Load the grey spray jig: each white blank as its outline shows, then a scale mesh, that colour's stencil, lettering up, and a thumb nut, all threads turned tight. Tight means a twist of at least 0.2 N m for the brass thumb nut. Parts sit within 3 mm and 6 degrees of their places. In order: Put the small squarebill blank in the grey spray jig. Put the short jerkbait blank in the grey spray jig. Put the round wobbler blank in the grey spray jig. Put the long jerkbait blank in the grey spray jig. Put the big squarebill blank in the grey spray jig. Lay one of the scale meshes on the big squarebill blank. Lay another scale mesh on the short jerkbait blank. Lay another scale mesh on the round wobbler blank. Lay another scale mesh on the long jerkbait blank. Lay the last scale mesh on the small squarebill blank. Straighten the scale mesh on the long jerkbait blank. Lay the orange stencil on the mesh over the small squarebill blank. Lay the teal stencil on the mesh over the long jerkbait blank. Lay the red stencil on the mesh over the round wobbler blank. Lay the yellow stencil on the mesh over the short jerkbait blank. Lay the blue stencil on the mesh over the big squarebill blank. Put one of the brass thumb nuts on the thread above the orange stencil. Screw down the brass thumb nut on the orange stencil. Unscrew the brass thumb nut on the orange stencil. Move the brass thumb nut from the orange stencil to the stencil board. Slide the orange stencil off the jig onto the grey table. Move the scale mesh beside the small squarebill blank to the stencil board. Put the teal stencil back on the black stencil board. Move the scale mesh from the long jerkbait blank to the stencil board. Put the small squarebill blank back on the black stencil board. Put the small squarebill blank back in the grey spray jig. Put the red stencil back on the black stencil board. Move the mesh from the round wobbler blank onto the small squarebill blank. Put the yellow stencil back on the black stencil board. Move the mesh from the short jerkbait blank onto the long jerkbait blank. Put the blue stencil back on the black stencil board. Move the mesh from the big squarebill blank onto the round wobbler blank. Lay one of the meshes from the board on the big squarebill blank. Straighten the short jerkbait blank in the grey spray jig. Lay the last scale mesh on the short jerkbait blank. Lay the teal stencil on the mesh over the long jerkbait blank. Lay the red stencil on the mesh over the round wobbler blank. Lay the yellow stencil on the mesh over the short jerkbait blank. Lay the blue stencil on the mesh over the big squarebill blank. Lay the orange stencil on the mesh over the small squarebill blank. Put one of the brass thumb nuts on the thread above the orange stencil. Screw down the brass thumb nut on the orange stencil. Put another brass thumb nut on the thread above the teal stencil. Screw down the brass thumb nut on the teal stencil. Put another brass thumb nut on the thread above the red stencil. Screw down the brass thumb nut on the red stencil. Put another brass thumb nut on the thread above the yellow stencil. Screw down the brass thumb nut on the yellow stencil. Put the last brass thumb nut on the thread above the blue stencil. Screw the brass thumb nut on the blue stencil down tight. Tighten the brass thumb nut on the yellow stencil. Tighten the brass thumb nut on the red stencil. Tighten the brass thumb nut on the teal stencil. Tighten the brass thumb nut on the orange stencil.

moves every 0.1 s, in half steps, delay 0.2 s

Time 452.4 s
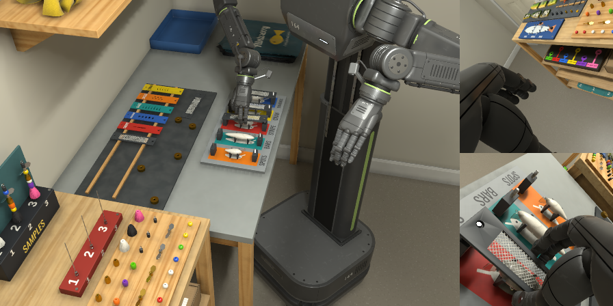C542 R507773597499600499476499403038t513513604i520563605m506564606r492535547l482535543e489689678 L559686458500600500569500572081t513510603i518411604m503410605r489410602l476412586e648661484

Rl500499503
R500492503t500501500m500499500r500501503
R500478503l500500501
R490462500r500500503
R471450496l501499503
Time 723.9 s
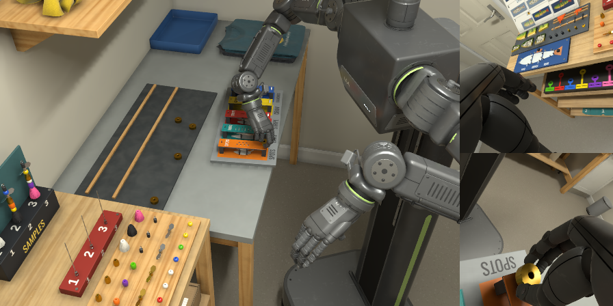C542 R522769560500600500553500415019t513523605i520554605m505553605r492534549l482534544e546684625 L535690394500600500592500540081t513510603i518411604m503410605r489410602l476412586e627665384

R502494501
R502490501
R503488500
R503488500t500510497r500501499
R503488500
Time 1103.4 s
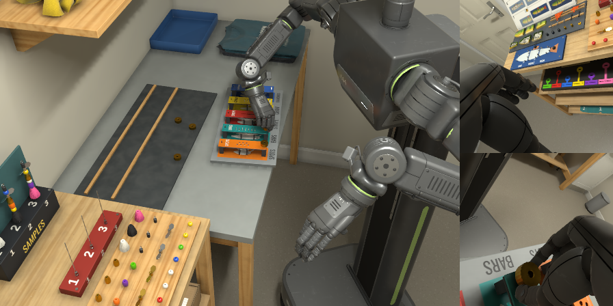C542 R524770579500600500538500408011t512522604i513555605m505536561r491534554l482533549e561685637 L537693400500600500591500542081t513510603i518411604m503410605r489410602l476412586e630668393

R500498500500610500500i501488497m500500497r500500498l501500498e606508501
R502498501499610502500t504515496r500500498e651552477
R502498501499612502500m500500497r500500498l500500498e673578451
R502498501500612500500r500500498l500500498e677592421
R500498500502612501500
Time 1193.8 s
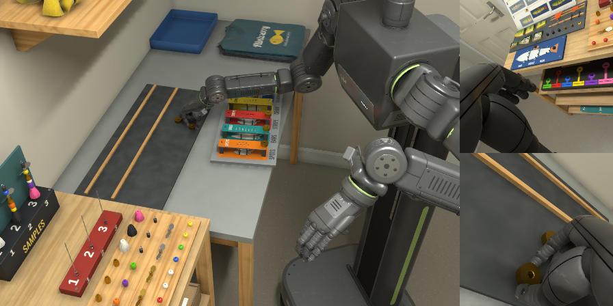C542 R461781597500600499412500547011t513523605i513556605m506537561r492534555l482533549e557730596 L537693400500600500591500543081t513510603i518411604m503410605r489410602l476412586e630668393

R511448505500482500500m500500497r500500498l501501498
R525440511500466500500r500500498
R544440515500452500500m500500497r500500498l500500498
R559448518500440500500e559442598
R566458521500434500500m500500498r500500498l500500498
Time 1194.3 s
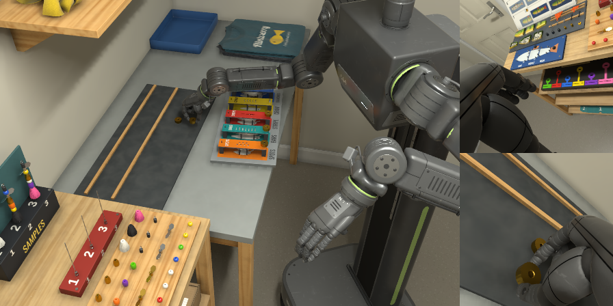C542 R463772598500600499407500536010t513523604i514555605m506537557r492534551l483534546e561727604 L537693400500600500591500542081t513510603i518411604m503410605r489410602l476412586e630668393

R569468521497430500500m500500498r500500498
R569478521497430500500
R569484521497428500500
R567488520500428500500t502512497m500501499r499501499l500501499
R565490520500428500500e521410560
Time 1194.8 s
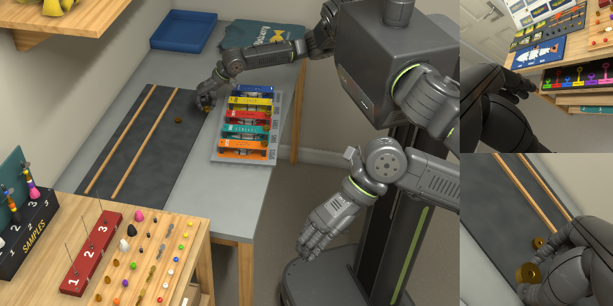C542 R477765603500600499401500488010t513523604i514555605m506537554r492533549l482533544e573710625 L537693400500600500591500543081t513510603i518411604m503410605r489410602l476412586e630668393

R565492520500428500500e516428542
R563494522498428499500e515450526
R563496522497428500500r500501499l500501499
R562498521499428502500
R563498522499426502500
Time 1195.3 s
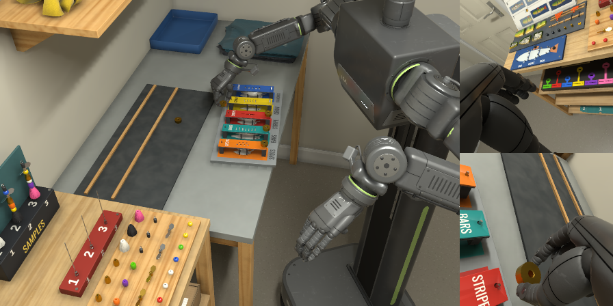C542 R491763607501600500421501439011t513524604i514555605m506538553r491534548l482534543e577696634 L537693400500600500591500543081t513510603i518411604m503410605r489410602l476412586e630668393

R565498520499426502500
R566500521500426500500
R566500521500428500500
R568500523500428500500
R572498523498430499500e500478510
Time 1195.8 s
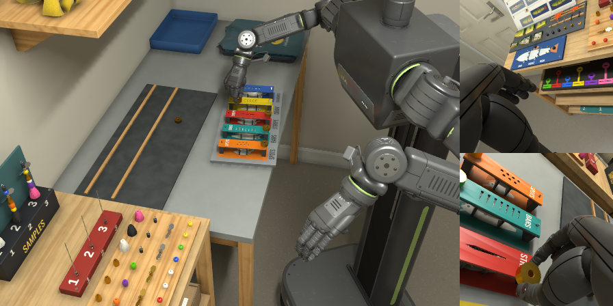C542 R504763611500600500463500407011t513524604i514555605m506538553r492535547l482535543e580694634 L537693400500600500591500543081t513510603i518411604m503410605r489410602l476412586e630668393

R577500524498430499500e497462518
R578500525500432500500e499454519
R580500526501436498500e507460515
R575500523501446498500e510468510
R563504519501460498500t503511497i501489497r500501500e507466510
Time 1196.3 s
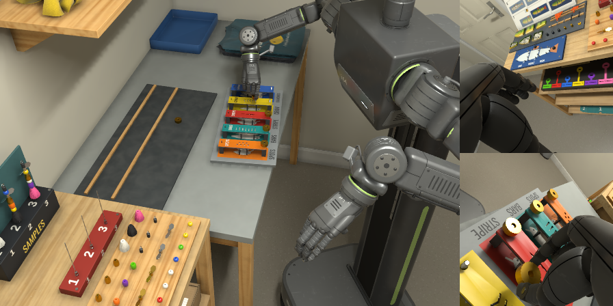C542 R520763616499600499514499401011t513524604i514555605m506538553r492535547l482535543e580687637 L537693400500600500591500542081t513510603i518411604m503410605r489410602l476412586e630668393

R544510515500474500500e498472509
R526518509
R511520505501494498500
hold
hold
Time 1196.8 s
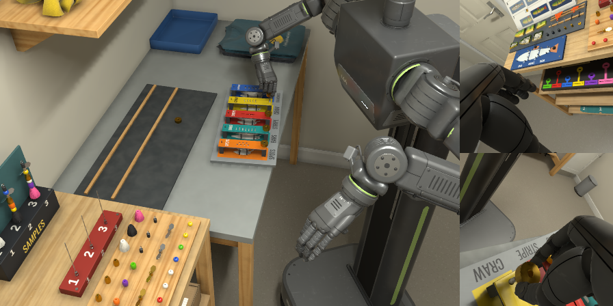C542 R530765620500600499537500407011t515524604i513555605m506538553r492536547l482535543e581683638 L538693400500600500591500543081t513510603i518411604m503410605r489410602l476412586e630668393

hold
hold
Rt500511497
hold
R500500497
hold
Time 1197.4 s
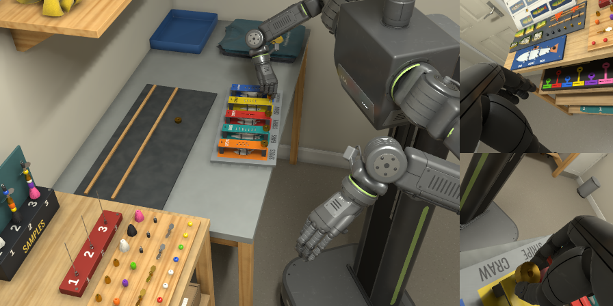C542 R530766620500600500537500407011t515524604i513555605m506538553r492536547l482535543e580683638 L538693400500600500591500543081t513510603i518411604m503410605r489410602l476412586e630668393

hold
hold
R501502498
R500504500
R500508500497500500500
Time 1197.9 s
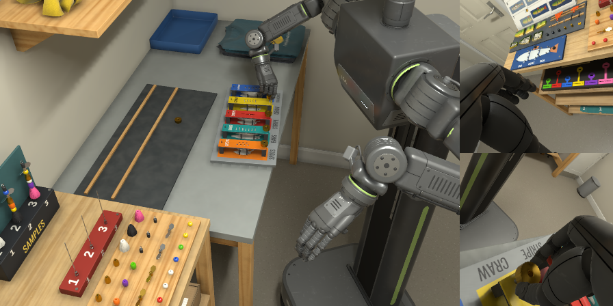C542 R530767619500600500537500407011t514524604i513555605m506538553r492536547l482535543e580683638 L537693400500600500591500543081t513510603i518411604m503410605r489410602l476412586e630668393

R500508500
R501508498
R501508498500500500500
R501508498
R502508501
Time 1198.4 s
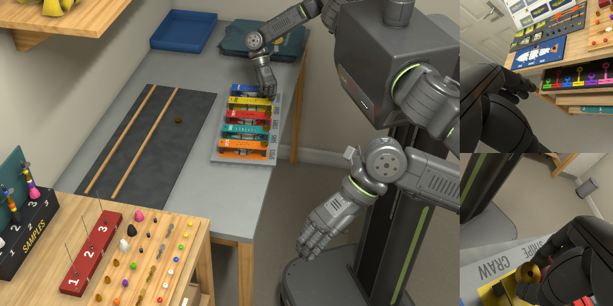C542 R530768619500600499537499407011t514524604i513555605m506538553r492536547l482535543e579684638 L537693400500600500591500543081t513510603i518411604m503410605r489410602l476412586e630668393

hold
R500502500500502500500
R502500501500520500500
R502500501500540500500
R503500500500566500500
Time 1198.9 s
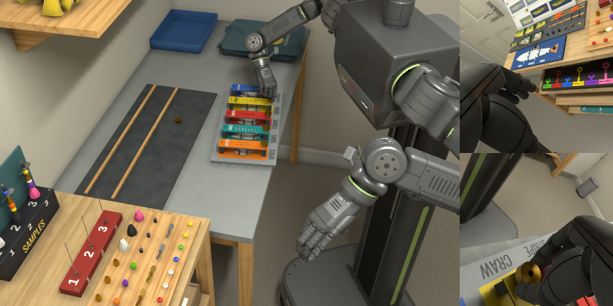C542 R530770619500600499535499406010t514524604i513556605m506538553r492536547l482535543e579685638 L537693400500600500591500543081t513510603i518411604m503410605r489410602l476412586e630668393

R503500500500582500500e582528473
R503500500500594500500e600548455
R503500500500598500500e609568433
R503500500500598500500e605570421
R503500500500598500500
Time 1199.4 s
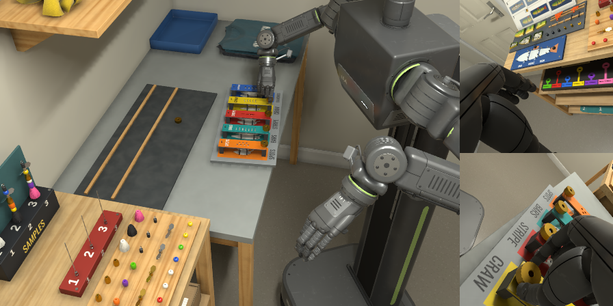C542 R530770619500600499477499403010t513524604i513555605m506538553r492536547l482535543e597693631 L538693400500600500591500543081t513510603i518411604m503410605r489410602l476412586e630668393

R503500500500598500500
R503500500500600500500
R503500500500600500500
R503500500500600500500e561520433
R503500500500598500500
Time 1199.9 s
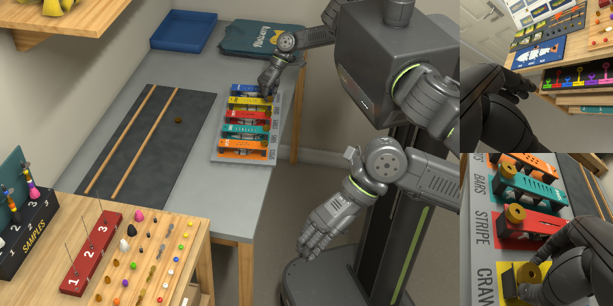C542 R530770619500600499417500444010t512524604i513556605m506538553r492536547l482535543e614700617 L538693400500600500591500543081t513510603i518411604m503410605r489410602l476412586e630668393

R504500498500598500500e543558395
R502500497502598501500
R502500497503598500500
R502500497501600498500
R502500497501598498500e474572377
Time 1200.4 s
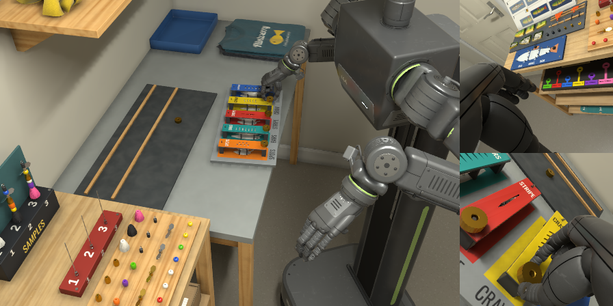C542 R531770619500600499401500513010t512525604i513556605m506538553r492536547l482535543e623712595 L538693400500600500591500543081t513510603i518411604m503410605r489410602l476412586e630668393

R501500498501588498500e474548417
R501500498501570498500e479528450
R501500498501546498500t504508498i501487496
hold
hold
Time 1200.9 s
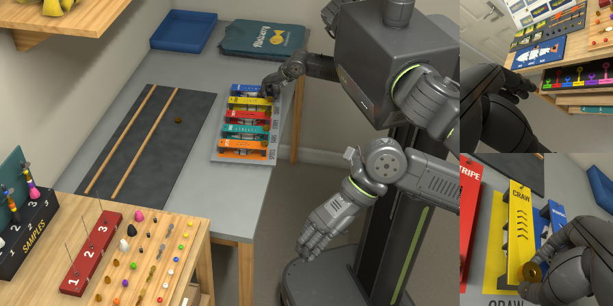C542 R531769619500600499425500566010t513525604i513557605m506538553r492536547l482535543e618723577 L537693400500600500591500543081t513510603i518411604m503410605r489410602l476412586e630668393

hold
hold
R499500502499498502500t501506499i502490498e506494519
R496500505499494502500t500502499i500497499e512484538
R496500505500470500500t500499500i500501500e528456580
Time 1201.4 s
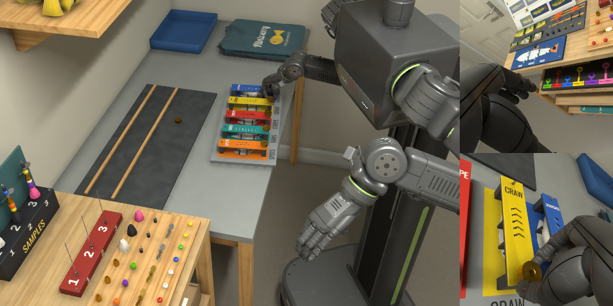C542 R531770619500600499427500569010t514525604i512557605m506538553r492536547l482535543e618723576 L538693400500600500591500543081t513510603i518411604m503410605r489410602l476412586e630668393

R498500503501438498500i500502500
R499502502501402498500t500499500i500503500e533396651
R500502500498376499500t500499500i500503500e512388655
R502502501498362499500t499494500i500505500m500500501r500499501l500499501e484404640
R499498504499358502500t498493500i500503500m500499505r500498503e462450599
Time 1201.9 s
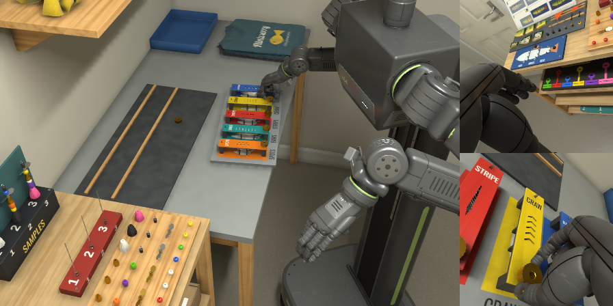C542 R530770619501600500403501526014t515522604i512560605m506538553r492536547l482535543e623708600 L538693400500600500591500542081t513510603i518411604m503410605r489410602l476412586e630668393

R498496503498356503500i500502500m500498506r500499505l500498504e443508555
R496494499496352505500t499497500m500499506l500499503e425532542
R495494496495350506500m499500505r500500502l501499505
R495494496496350505500t499504500i500498500r500499504l501499504e395474592
R497496500498350503500t499506500i500495500e376426618
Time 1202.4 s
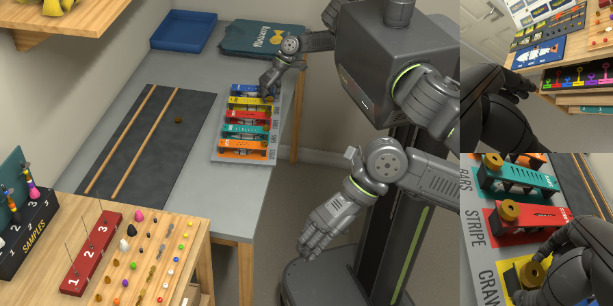C542 R531770619501600500430501429022t513515605i512563605m506536560r492534552l482533547e611705615 L538693400500600500591500542081t513510603i518411604m503410605r489410602l476412586e630668393

R499496502497354500500t500505500m500500501e361400619
R500498503498370499500t500505500i500495500e364402594
R500498500498398499500t500505500i500495500e386426560
R501496498498454499500t500502500i500498500
R501496498498512499500t500506498i501495498m500500499r500501499l500501499
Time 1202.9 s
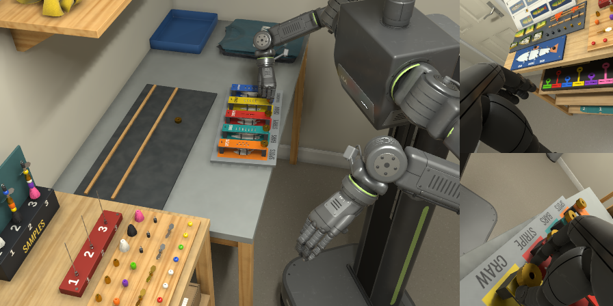C542 R530770619500600500521500402013t513521605i513557605m505536562r492533555l482532550e585689636 L537693400500600500591500542081t513510603i518411604m503410605r489410602l476412586e630668393

R503498500500560500500t501512497i502490497m500500497r500500498l500500498
R503498500500590500500t500508498i501494499r500500497
R503498500500604500500t501509498i501495499m500500497l501500498
R502498501500610500500t502511497i500494498m500500497r500500498l501501498
R500500500500610500500t503512497i500492498r500500498
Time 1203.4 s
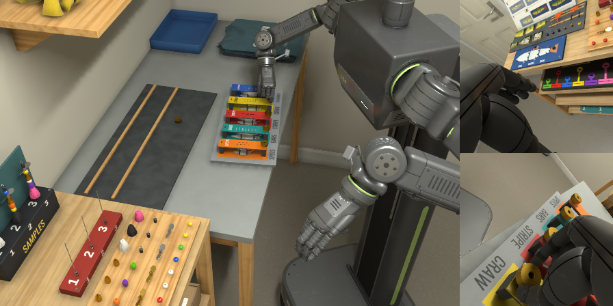C542 R530770619500600500485500401011t511522604i514555605m505536559r492534552l482533548e594690633 L538693400500600500591500543081t513510603i518411604m503410605r489410602l476412586e630668393

R500500500500612500500t504513496i501491497m500500497r500500498l500500498
R500498500500612500500t504513496i501490497r500500498l500500498
R499498502500612500500t504515496i502487496m500500497r500500498e575506448
R499498502500612503500r500501498l500500498e572522436
R500498500500610503500m500501498l500501498e572554409
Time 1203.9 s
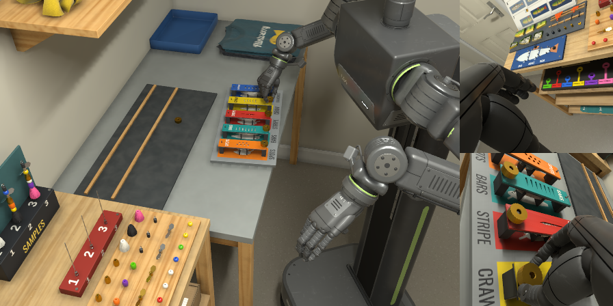C542 R530770619502600499417501444010t512524604i513555605m505536555r492534550l482533545e611691624 L538693400500600500591500543081t513510603i518411604m503410605r489410602l476412586e630668393

R500498500500610503500
R499498502502612501500
R499498502502614501500r499501499l500501500
R499500502503612500500
R500500500501600498500e466594354
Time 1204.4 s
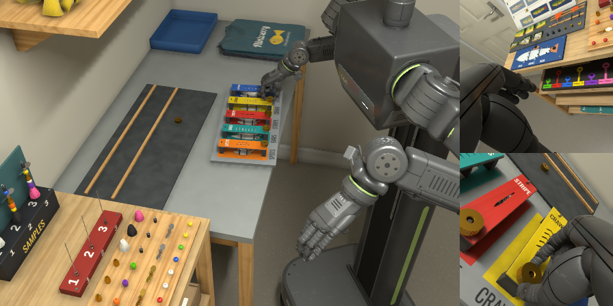C542 R530770619500600499402500521010t513524604i513555605m505537553r492535548l482534543e623710598 L538693400500600500591500543081t513510603i518411604m503410605r489410602l476412586e630668392

R500500500501582498500t502511497i501490497e465558405
R500500503500552500500t501504499i500497499e481526459
R499498504499522502500t500499500i500501500e499500504
R500498503500480500500t500499500e522464561
R499500502500442500500t501499500i500502500
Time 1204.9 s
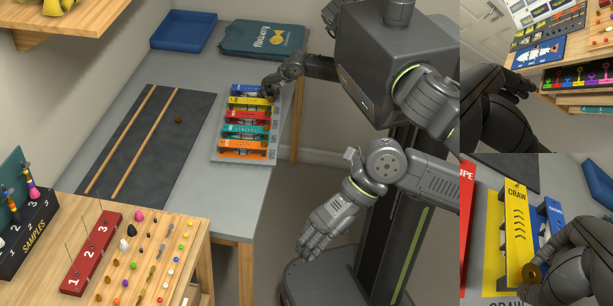C542 R530770619500600499426500567012t512522604i513556605m505537553r491535548l482535543e619722580 L538693400500600500591500543081t513510603i518411604m503410605r489410602l476412586e630668393

R500502500501404498500t501498500i500502500e531396647
R503502500500378500500t500494500i500505500m500500501r500500501l500499501e511384657
R503502502500362500500t500494500i500505501m500499505r500500503e485396643
R500500503499358502500m500499506r500499503l501498503e460444602
R496496502498356503500t500498500i500502500m500499506r500499506l501499505e441494563
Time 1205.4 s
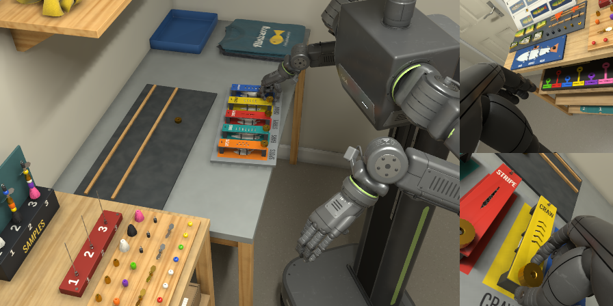C542 R531770619502600500400502505020t513517604i513561605m505537554r491535549l482534544e622703607 L538693400500600500591500542081t513510603i518411604m503410605r489410602l476412586e630668393

R494494498496352505500m500500505e425510559
R495492496495350506500l500500503
R497494498495350504500t500504500i500497500r500500502l500500502
R497494500496352502500t500505500i500496500e378456592
R499496502497356500500t500505500e366428595
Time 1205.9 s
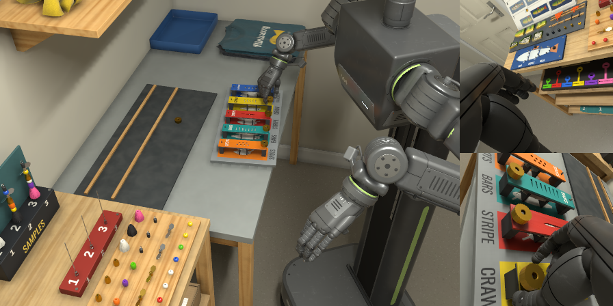C542 R531770619500600500448501415021t513516604i513562605m505536562r491534555l482533549e606701622 L538693400500600500591500542081t513510603i518411604m503410605r489410602l476412586e630668393

R499496502499372502500t500504500i500496500e367416583
R499498502497398500500t500504500i500496500e386426560
R500498500498454499500t500504500i500496500
R502498501498512499500t500502500i500499500
R503498500500562500500t500506499i501495499m500500499r500500499l500500499
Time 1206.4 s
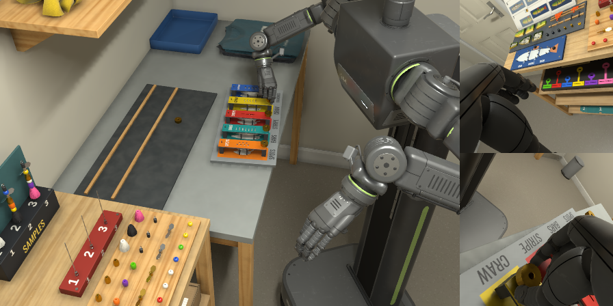C542 R530770619500600499528499404013t514521605i513557605m505536562r491534555l482533550e583687637 L537693400500600500591500542081t513510603i518411604m503410605r489410602l476412586e630668393

R503498500500590500500t500511497i501491497m500500497r500500497l500500498e588532465
R503498500500604500500t500513496i501489497l501500498e606554444
R502498501500610500500t502514496i501489497m500500497l501500498e609560429
R500498500500612500500t503515496i501488497m500500497r500500498l501501498
R500498500500612500500t504515496i502487496r500500498
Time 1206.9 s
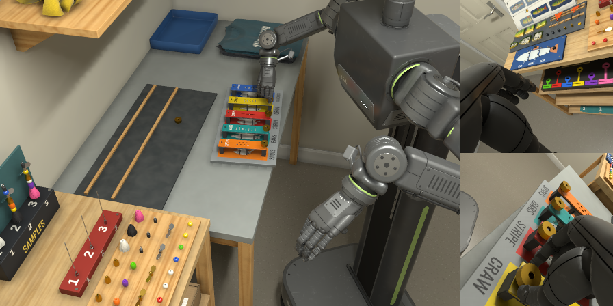C542 R530770619500600499469499405010t511523604i513554605m505536559r491534553l482533548e599694629 L538693400500600500591500543081t513510603i518411604m503410605r489410602l476412586e630668393

R500498500500612500500m500500497r500500498l500500498
R502500501500612500500r500500498l500500498
R502498501500612500500e568522428
R500498500500610500500m500501498r500501498l500500498
R500498500502612501500e547576376
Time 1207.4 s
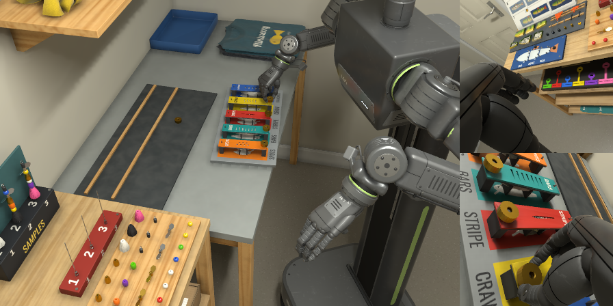C542 R530770619501600499409501458010t511524604i513555605m505536555r492534550l482534545e616699616 L538693400500600500591500543081t513510603i518411604m503410605r489410602l476412586e630668393

R499498502502612501500
R499498502502612501500t504514496m500501499r500501498l500501499
R500500500500610500500e478596345
R502500501500600500500e472570383
R502500501501582498500e473544425
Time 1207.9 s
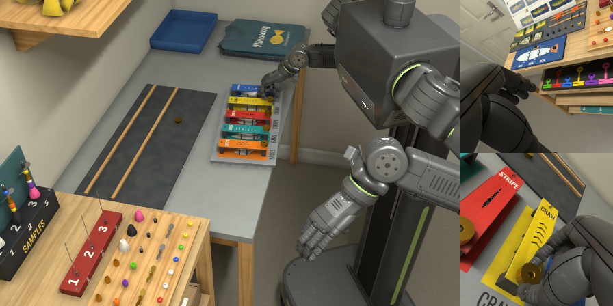C542 R530770619500600499407501536010t512523604i514555605m505538553r492535548l482534543e621717587 L538693400500600500591500543081t513510603i518411604m503410605r489410602l476412586e630668393

R500498503503552500500
hold
R500500500500510500500
R500500500500504500500t503510498i500491498r500501499l500501500
Rt503506499i500495499r500501500
